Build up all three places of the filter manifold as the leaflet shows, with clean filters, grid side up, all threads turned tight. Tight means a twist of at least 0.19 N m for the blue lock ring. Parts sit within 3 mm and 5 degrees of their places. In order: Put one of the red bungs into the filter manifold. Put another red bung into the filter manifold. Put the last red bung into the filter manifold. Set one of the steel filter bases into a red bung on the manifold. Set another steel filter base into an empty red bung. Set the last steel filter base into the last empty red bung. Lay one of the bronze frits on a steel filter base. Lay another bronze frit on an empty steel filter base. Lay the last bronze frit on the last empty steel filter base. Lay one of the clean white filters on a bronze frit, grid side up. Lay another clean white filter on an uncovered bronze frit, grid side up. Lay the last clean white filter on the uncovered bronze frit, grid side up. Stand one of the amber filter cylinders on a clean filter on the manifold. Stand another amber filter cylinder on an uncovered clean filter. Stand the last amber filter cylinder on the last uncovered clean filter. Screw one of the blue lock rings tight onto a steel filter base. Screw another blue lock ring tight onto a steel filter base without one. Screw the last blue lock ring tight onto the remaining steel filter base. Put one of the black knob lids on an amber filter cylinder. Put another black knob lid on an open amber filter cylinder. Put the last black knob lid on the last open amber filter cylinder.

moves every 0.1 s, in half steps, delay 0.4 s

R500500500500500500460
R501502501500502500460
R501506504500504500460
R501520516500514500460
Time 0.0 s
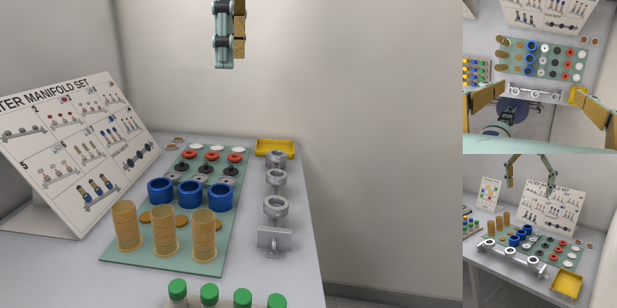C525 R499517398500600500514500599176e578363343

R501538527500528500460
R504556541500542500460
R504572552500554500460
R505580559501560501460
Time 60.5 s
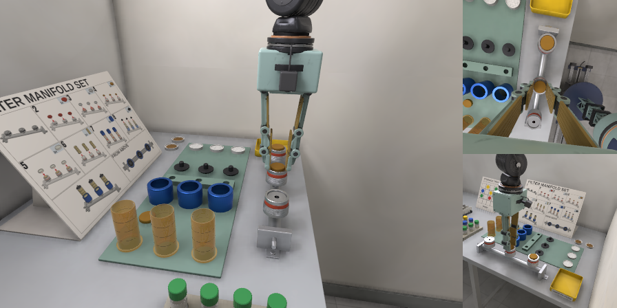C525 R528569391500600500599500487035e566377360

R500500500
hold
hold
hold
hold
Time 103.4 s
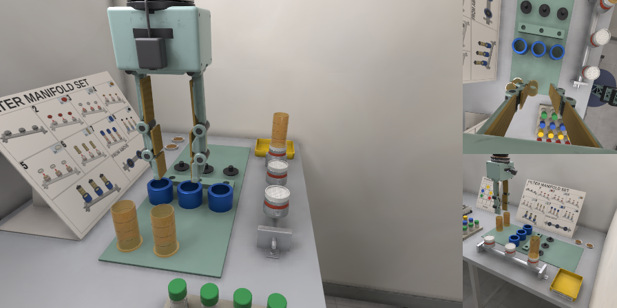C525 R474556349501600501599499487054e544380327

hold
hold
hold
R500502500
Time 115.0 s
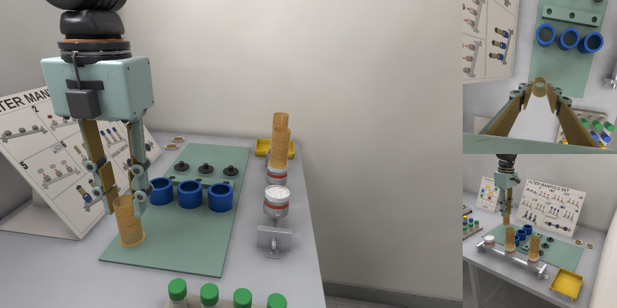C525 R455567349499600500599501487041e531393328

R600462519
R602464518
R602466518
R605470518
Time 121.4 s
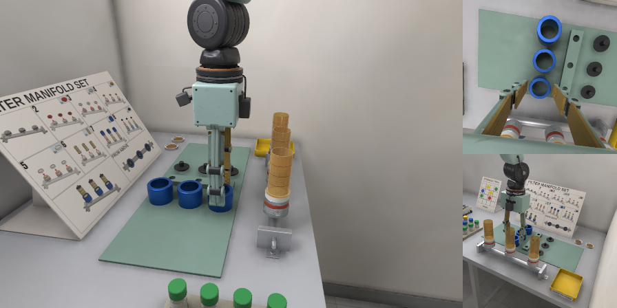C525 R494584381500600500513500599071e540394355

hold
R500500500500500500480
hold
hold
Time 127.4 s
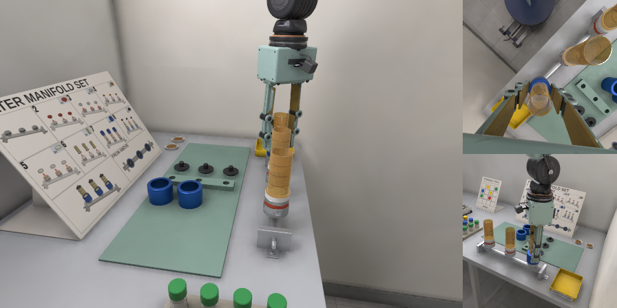C525 R532569421500600500411500454058e572383377

R501504499500582500500
R501504499500582500500
R501504499500582500500
R503504500500582500500
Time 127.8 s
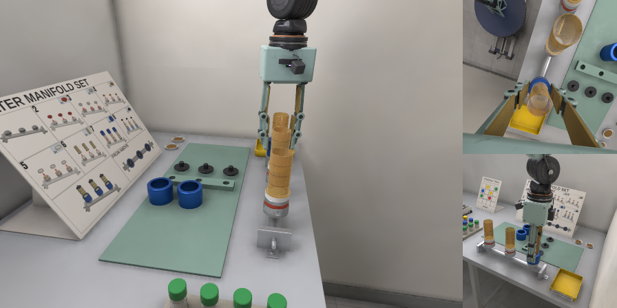C525 R532569421500600500401500511058e572383377

R503504500500582500500
R501504499500582500500
R501504499500584500500
R501504499500582500500
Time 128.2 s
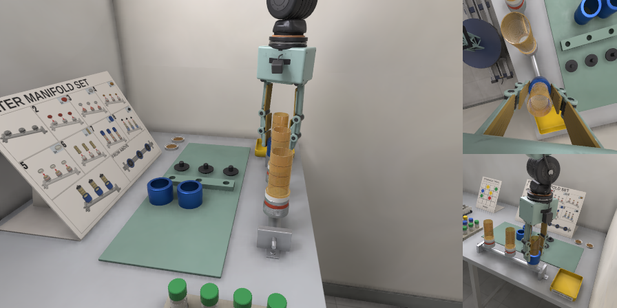C525 R532569421500600500425500566058e572383377

R503504500500582500500
R503504500500582500500
R503504497500582500500
R503502497500582500500
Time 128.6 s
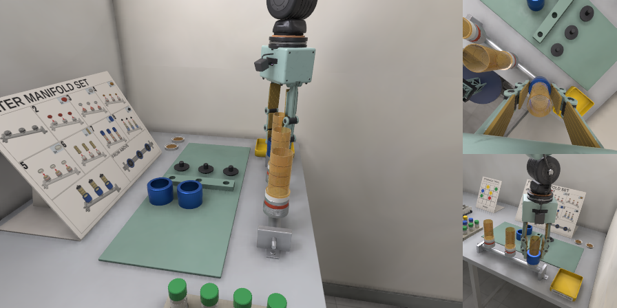C525 R532569421500600500476500597058e572383377

R503502497500582500500
R503502497500582500500
R503502497499582499500
R503502497499582499500
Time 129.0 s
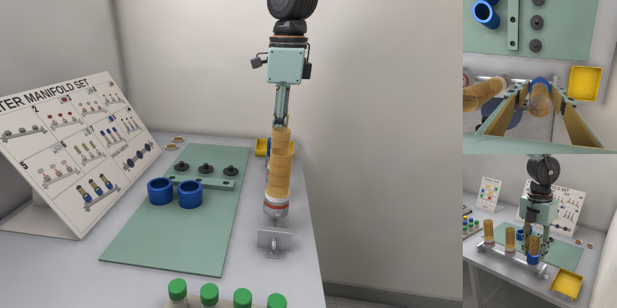C525 R532570421500600500536500593058e572383377

R503502497499582499500
R503502497500582500500
R503502497500582500500
R503502497499582499500
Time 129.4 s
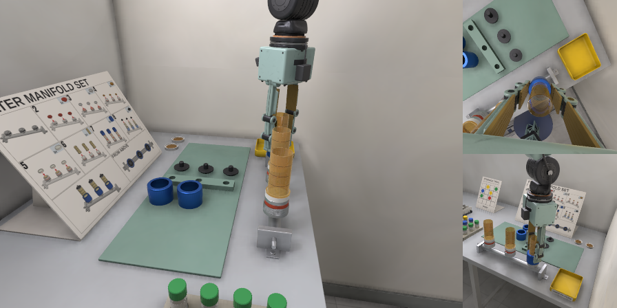C525 R532570421500600500583500556058e572383377

R501502499497582500500
R501502499497582500500
R500502497500582500500
R500502497500582500500
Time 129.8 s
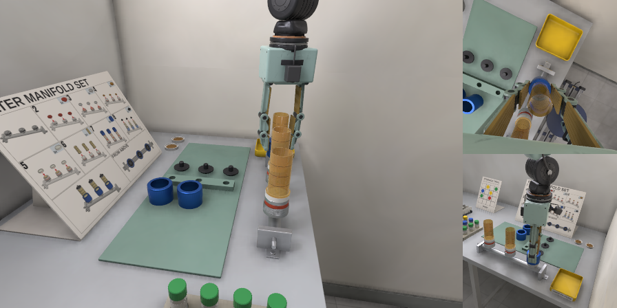C525 R532570421500600501600500499058e572383377

R500502497500582500500
R501500499499582501500
R500500497499582501500
R501500499499582501500
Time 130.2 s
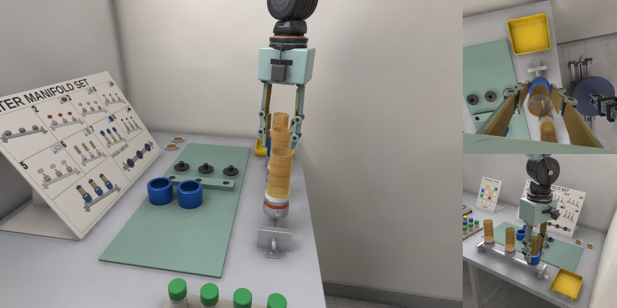C525 R532570421500600501581500442058e572383377

R500500497500582500500
R500500497500582500500
R500500497499580501500
R501500499500582500500
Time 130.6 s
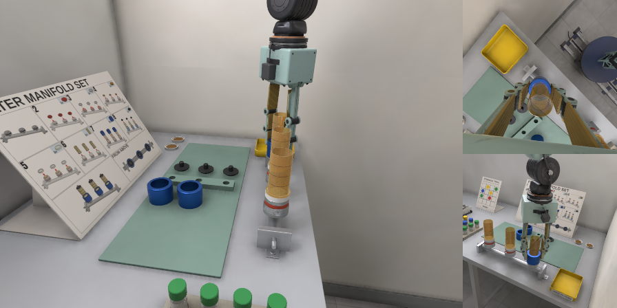C525 R532570421500600500533500406058e572383377

R501500499500576500500
R499500499500560500500
R501500499500540500500
R500500500500518500500
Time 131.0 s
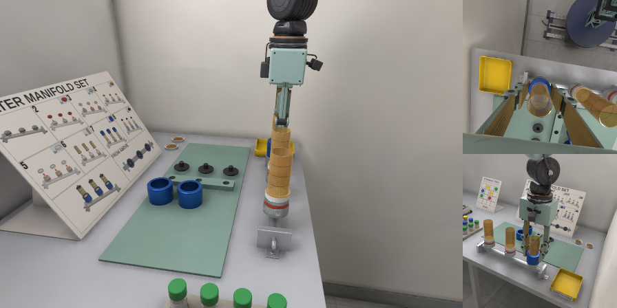C525 R532570421500600500472500404058e572383377

hold
R500500500500500500500
hold
R500500500500500500512
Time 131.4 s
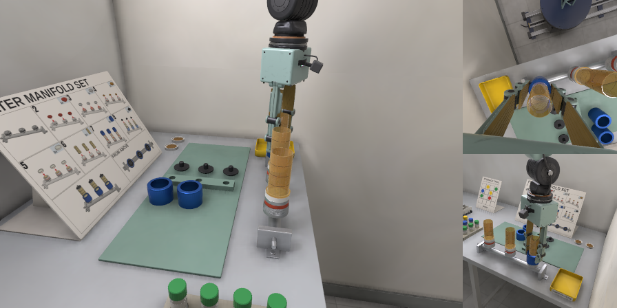C525 R532570421500600500443500418058e572383377

hold
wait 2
R500500500500494500500
R500502500500480500500
R500504500500462500500
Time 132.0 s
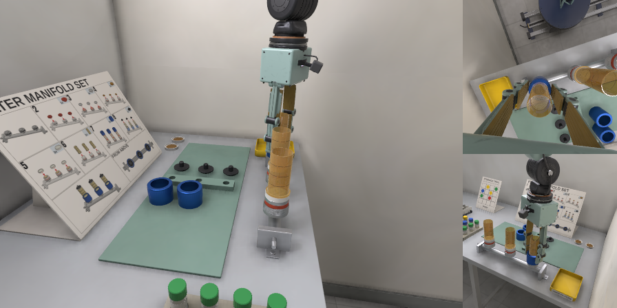C525 R532570421500600500443500418070e572383377

R500502500500440500500
R500500500500424500500
R500500500500420500500
R499500501500420500500
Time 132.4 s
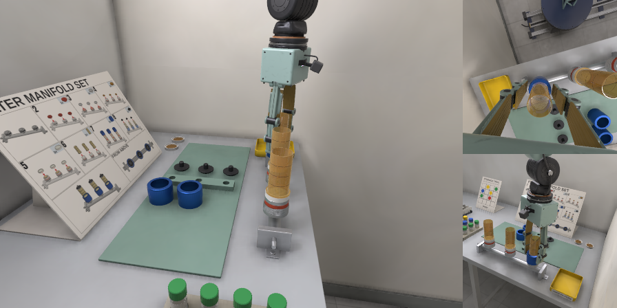C525 R532570421500600500452500412070e572383377

R500500500500420500500
R500500500500420500500
R500500500500420500500
R500500500500422500500
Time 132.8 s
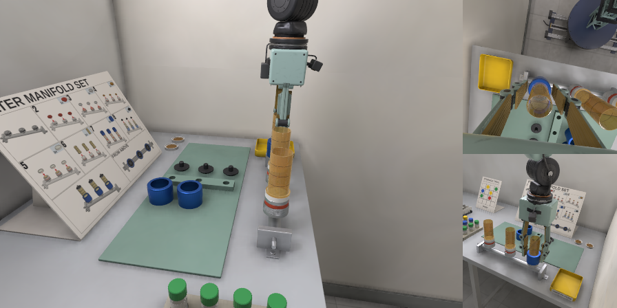C525 R532570421500600500506500400070e572383377

R500500500500422500500
R500500500500420500500
R500500500500420500500
R500500500500420500500
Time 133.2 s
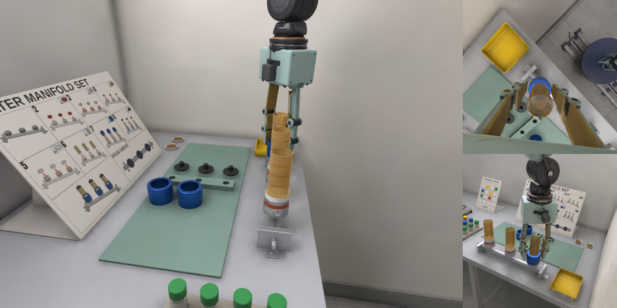C525 R532570421500600500561500421070e572383377

R500500500500420500500
R500500500500420500500
R500500500500420500500
R500500500500420500500
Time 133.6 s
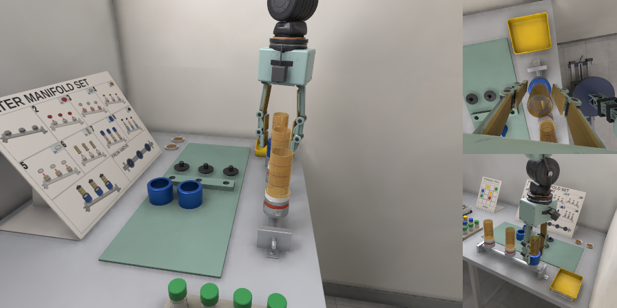C525 R532570421500600500595500470070e572383377

R500500500500420500500
R500500500500420500500
R500500500500422500500
R500500500501420499500
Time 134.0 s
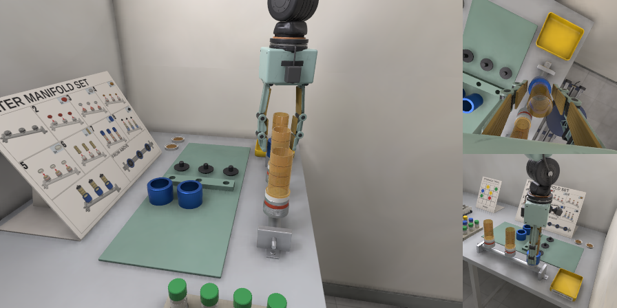C525 R532570421500600500596500529070e572383377

R500500500501426499500
R500500500500442500500
R500500500500460500500
R500500500500480500500
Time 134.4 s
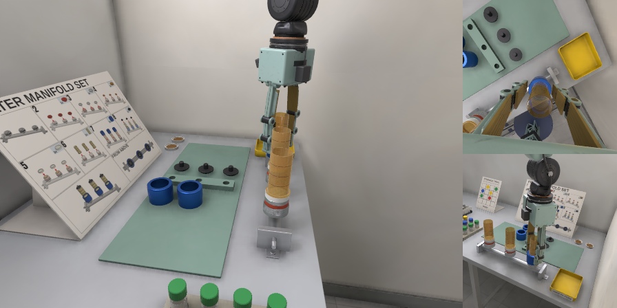C525 R532570421500600500562500578070e572383377

hold
hold
hold
R500500500500502500481
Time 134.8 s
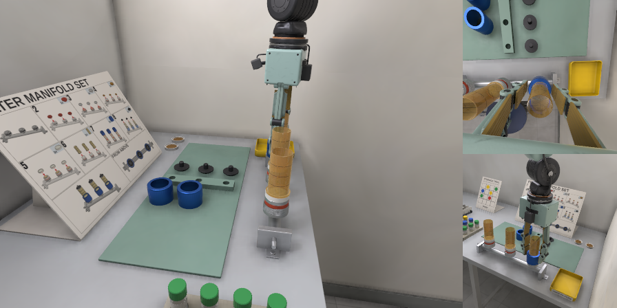C525 R532570421500600500527500596070e572383377

hold
hold
hold
hold
hold
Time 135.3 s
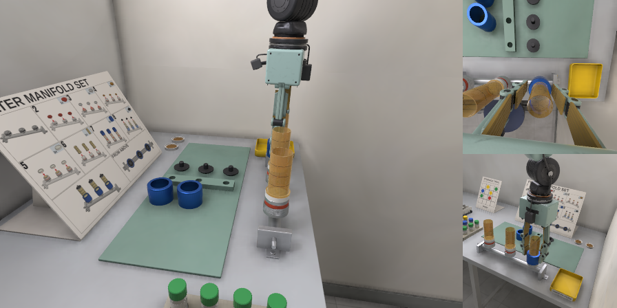C525 R532570421500600500527500596070e572383377

R500500500500508500500
R500500500500530500490
R500500500500552500500
R500500500500570500500
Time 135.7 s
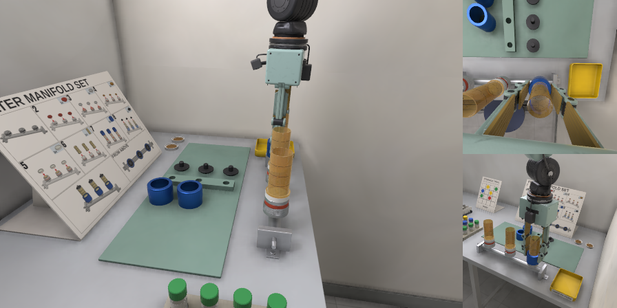C525 R532570421500600500527500596058e572383377

R500500500500578500500
R500500500500582500500
R500500500500582500500
R500500500500582500500
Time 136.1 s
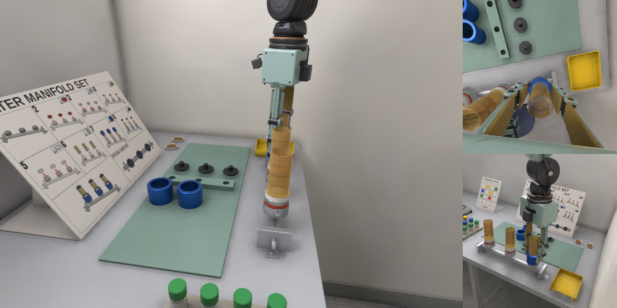C525 R532570421500600500559500581058e572383377

R500500500500582500500
R500500500500582500500
R500500500500582500500
R500500500500582500500
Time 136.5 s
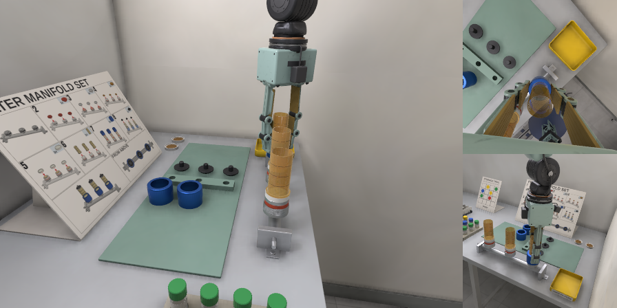C525 R532570421500600500595500532058e572383377

R500500500500582500500
R500500500500582500500
R500500500500582500500
R500498500500582500500
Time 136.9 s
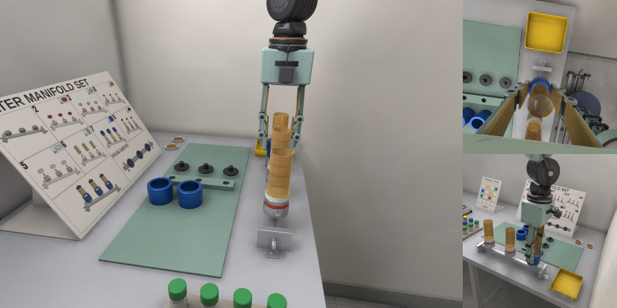C525 R532570421500600500596500471058e572384377

R500498500500582500500
R500498500500582500500
R500498500500582500500
R500498500500582500500
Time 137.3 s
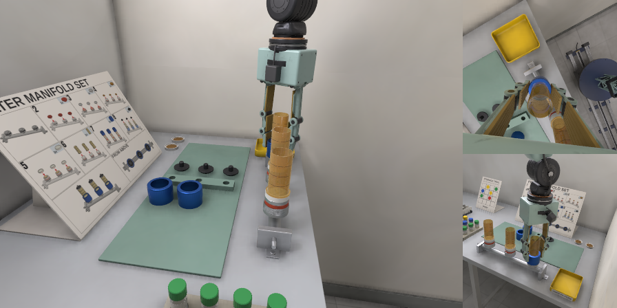C525 R532571421500600500561500421058e572384377

R500498500500582500500
R501498499500582500500
R501498499500576500500
R501498499500560500500
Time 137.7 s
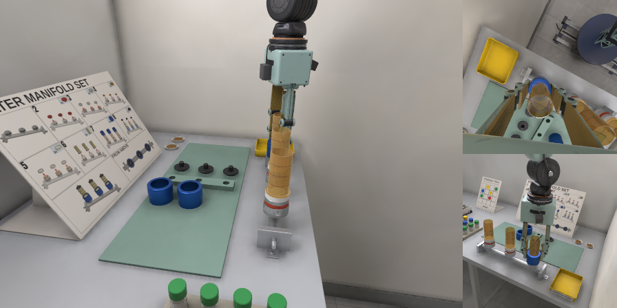C525 R532571421500600500503500400058e572384378

R501498499500540500500
R501498499500520500500
hold
hold
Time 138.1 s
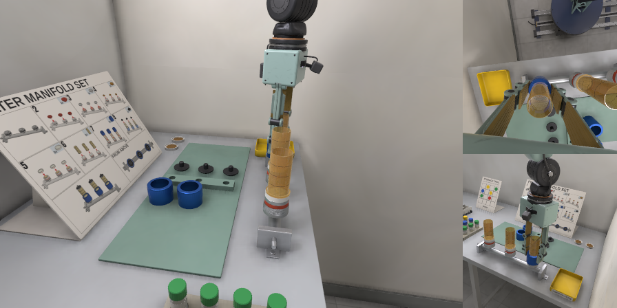C525 R532571421500600500451500413058e572384378

R501498499500500500512
hold
hold
R500500500500498500500
